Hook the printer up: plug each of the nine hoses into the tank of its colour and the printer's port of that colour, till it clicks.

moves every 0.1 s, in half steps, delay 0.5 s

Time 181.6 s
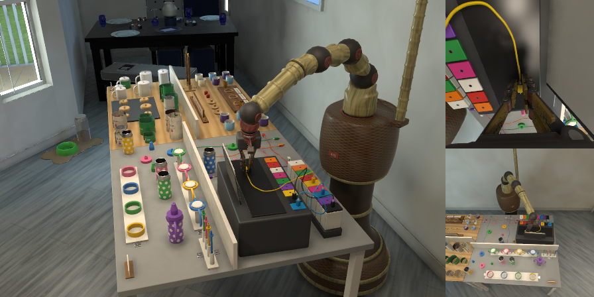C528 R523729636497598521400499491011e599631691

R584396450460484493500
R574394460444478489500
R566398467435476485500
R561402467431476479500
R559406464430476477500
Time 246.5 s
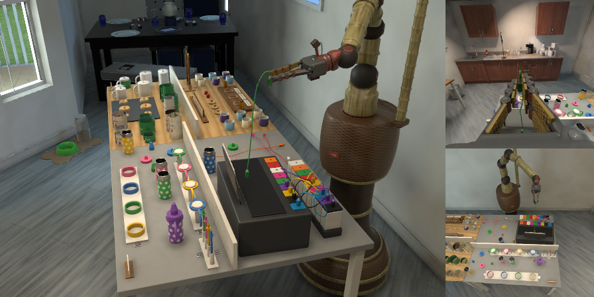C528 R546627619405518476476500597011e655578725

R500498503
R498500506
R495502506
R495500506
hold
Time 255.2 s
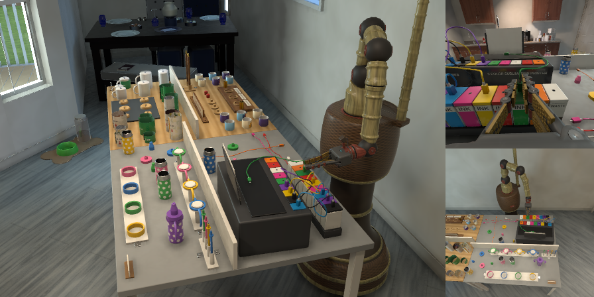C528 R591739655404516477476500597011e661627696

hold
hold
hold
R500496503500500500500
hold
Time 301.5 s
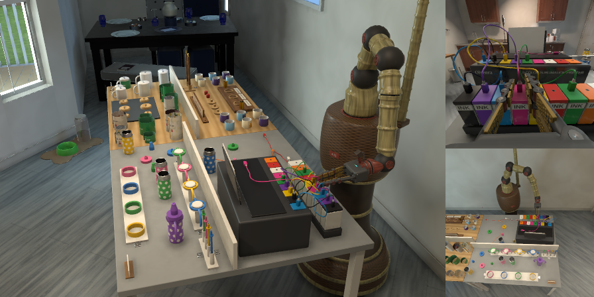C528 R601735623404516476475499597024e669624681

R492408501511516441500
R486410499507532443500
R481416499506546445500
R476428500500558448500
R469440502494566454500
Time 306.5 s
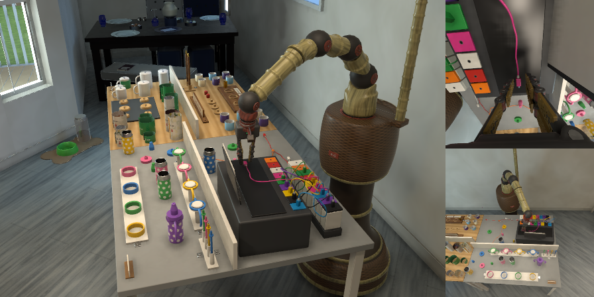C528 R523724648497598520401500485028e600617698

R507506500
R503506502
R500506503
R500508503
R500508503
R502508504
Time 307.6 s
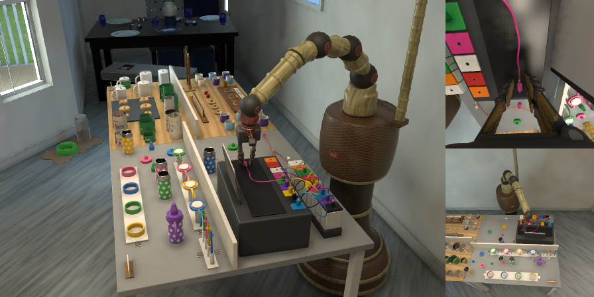C528 R524728648497598521401500483028e600618697

hold
hold
R502498504
hold
hold
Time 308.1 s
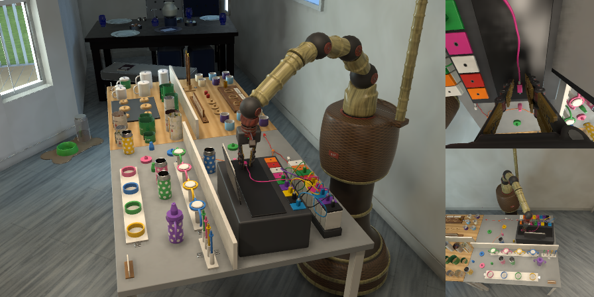C528 R524729648497598520401500483028e599619697

R500498503500500500472
hold
hold
hold
hold
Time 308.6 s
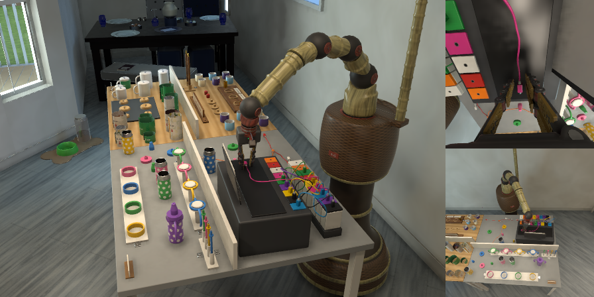C528 R524729648497598520401500483028e600619697

hold
hold
hold
hold
hold
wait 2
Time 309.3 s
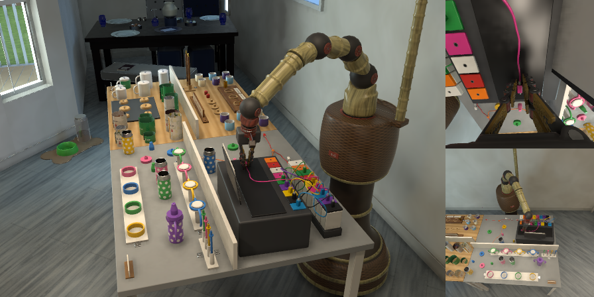C528 R523729647497598521401500483013e599619697

hold
hold
hold
hold
hold
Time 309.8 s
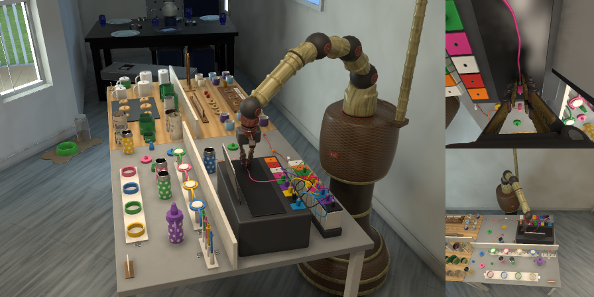C528 R524729647497598521401500483012e599619697

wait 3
R502498504
hold
hold
R502492504
R509464501
R520432497
R545404486497498500500
R571398480492496497500
R581388477476490495500
R577384482458486489500
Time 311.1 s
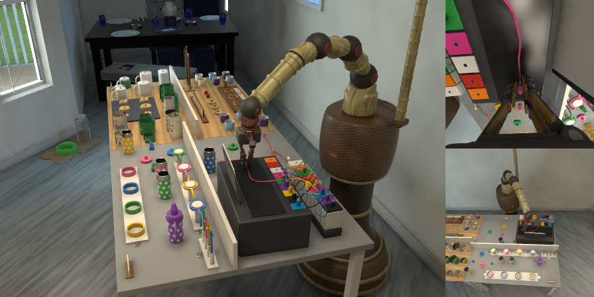C528 R524728648497598521401500483011e600618698

R567384489443482483500
R558392495435480477500
R552396493432480475500
R553398489433480473500
R554398487434480472500
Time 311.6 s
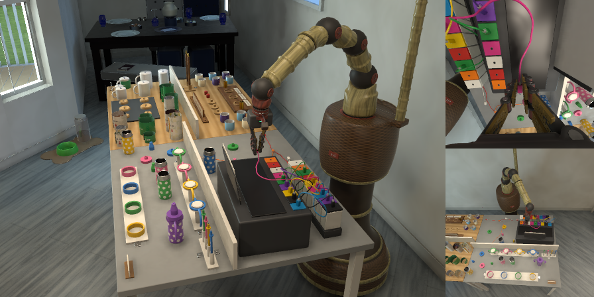C528 R540702642498600505403499477011e615596707

R553404484435478470500
R549442484436478469500
R543490482441480469500
R521542488446484468500
R498574496452484470500
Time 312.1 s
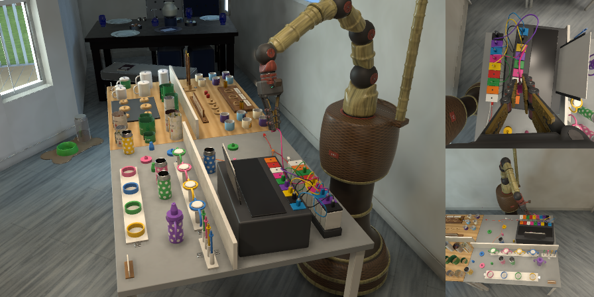C528 R553678640518588457408500462011e624582728

R487596501457486471500
R484604501462488475500
R486618502470492480500
R484626501478494486500
R484622498
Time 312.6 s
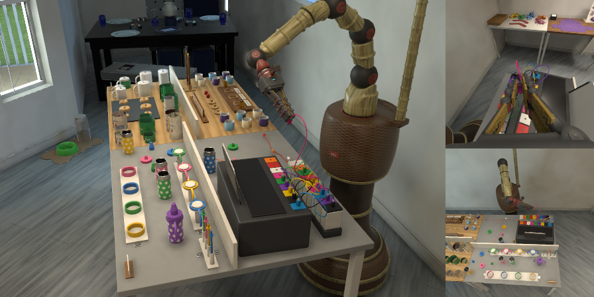C528 R563673636546551427415500447011e611592729

R482610497497500498500
R482586497
R486566499
R490534500
hold
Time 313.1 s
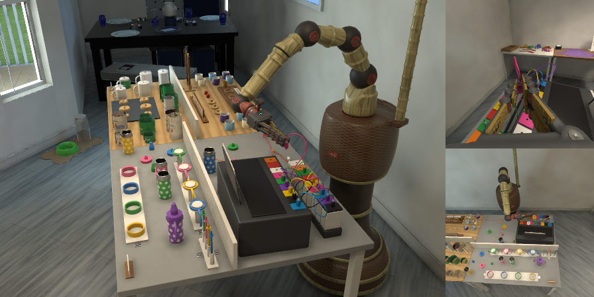C528 R558703636560520423421499439011e588622722

hold
hold
hold
hold
R501498498
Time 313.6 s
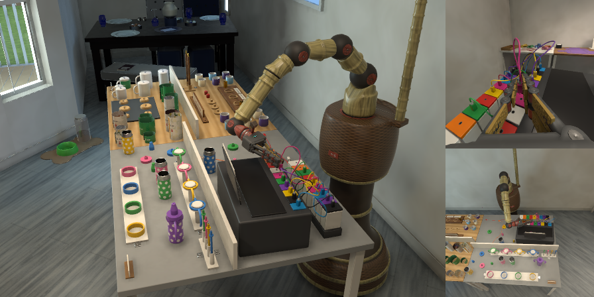C528 R554721635560520422421500439011e583633720

hold
hold
R504496501
hold
hold
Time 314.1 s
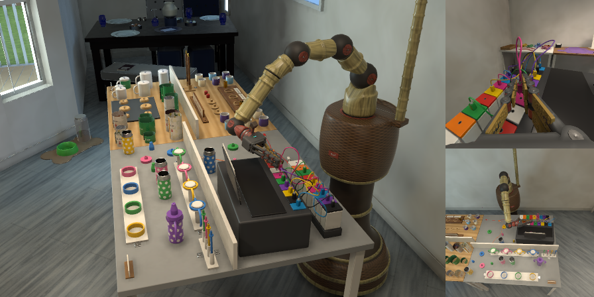C528 R554721635560520422421500439011e583633720

R502498501
R500502500
R501504498
R503506500
R503506502
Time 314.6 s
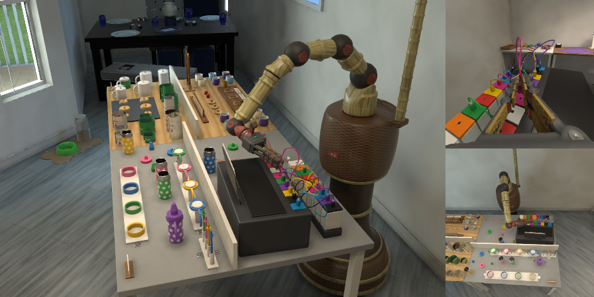C528 R554721635560520422421500439011e583633720

R503508502
R502508501
R502508501
R502508501
R504508501
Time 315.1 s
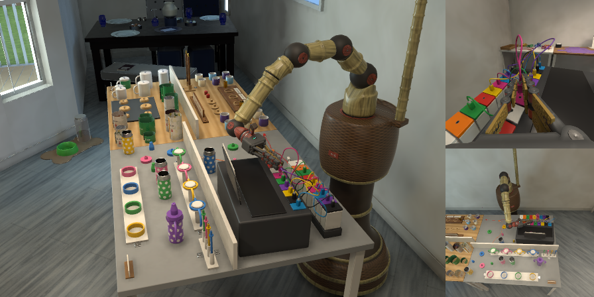C528 R554723634560520422421500439011e582635719

R506510499503500502500
R506512499
R506514499
R506518499503500502500
R506522499
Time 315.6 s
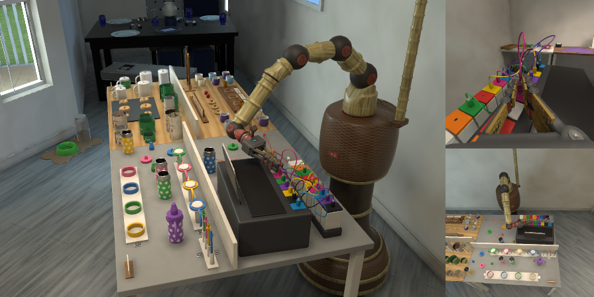C528 R554725635560520422421499439011e581637719

R506526499
R506530499
R506532499
R506530499
R507534497
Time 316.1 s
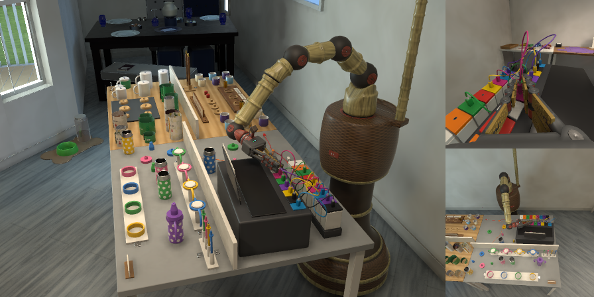C528 R554726634560520422421498439011e581638719

R507538497
R501498498500500500500
hold
hold
hold
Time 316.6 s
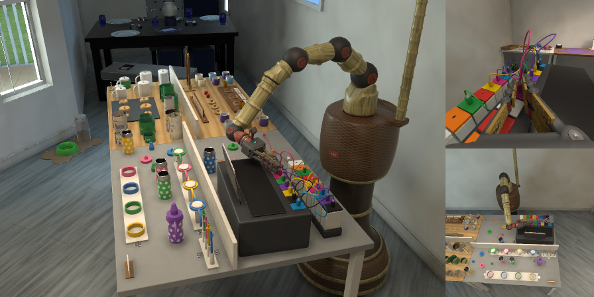C528 R554727635560518422421498438011e580641718

hold
R501498498500502503500
R504496501500500500500
hold
hold
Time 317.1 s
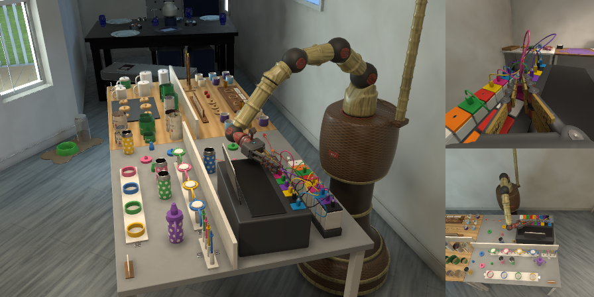C528 R554727635561518423422499438011e580640719

hold
R503496502500500500513
hold
hold
hold
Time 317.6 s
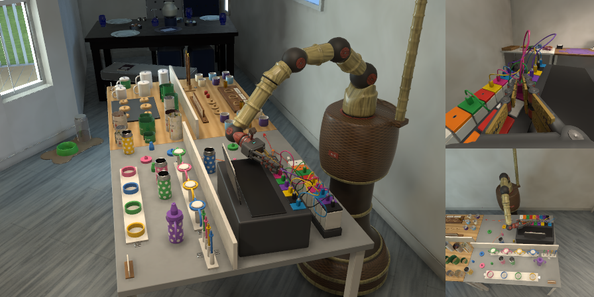C528 R554727635561518423422499438011e580640719

hold
R503496500
hold
hold
hold
R489472515500502503520
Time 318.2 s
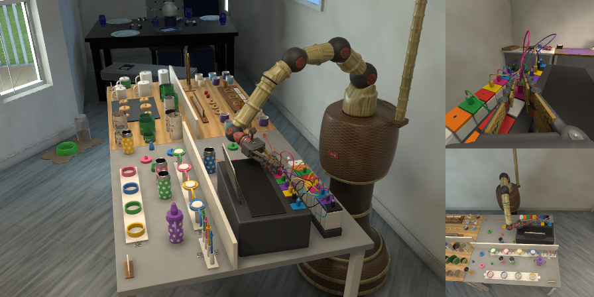C528 R554727635561518423422499438024e580639719

R478442526
R479402529502502504500
R490380520505500504500
R496362512510502510500
R501360508519506514500
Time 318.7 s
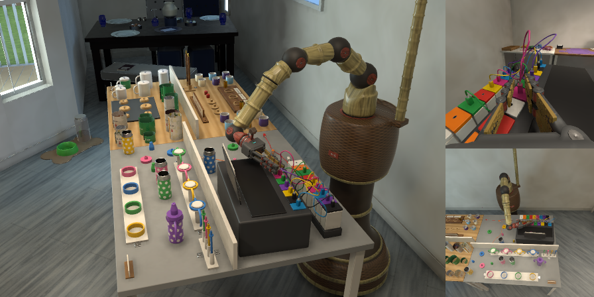C528 R553726635561518423421499438024e580638719

R507368517526510519500
R515386533532512521500
R525432568537514524500
R533478598541518525500
R539532613547520524500
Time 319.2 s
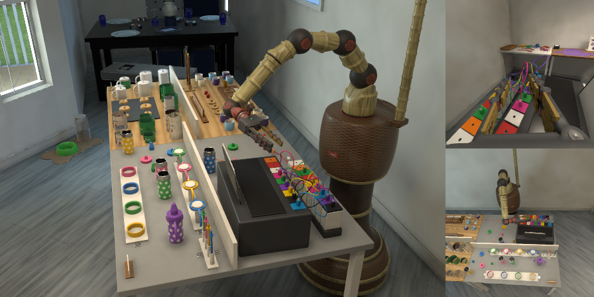C528 R550693640555531422419498442044e590614726

R539562610550520524500
R538584604551520522500
R536588600552520520500
R537590599553520519500
R537588599554522517500
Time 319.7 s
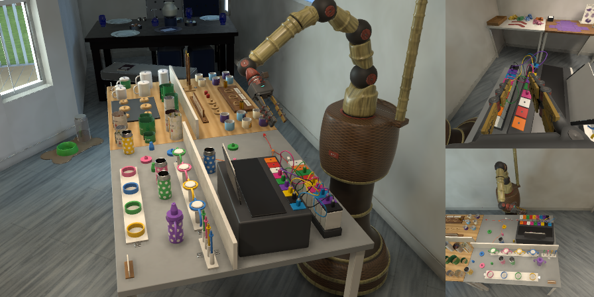C528 R557685661533566432411499455044e616586738

R537588599555522516500
R535590597557520514500
R534590596556520511500
R532592595556520508500
R531594597548518505500
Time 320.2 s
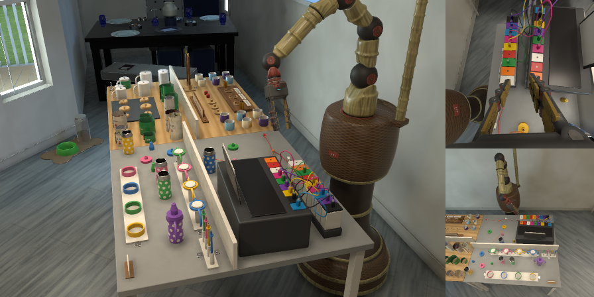C528 R566708687509593464404499474044e634577743

R533596598539516504500
R531600600528510503500
R531602594516506502500
R526604580
R520600561
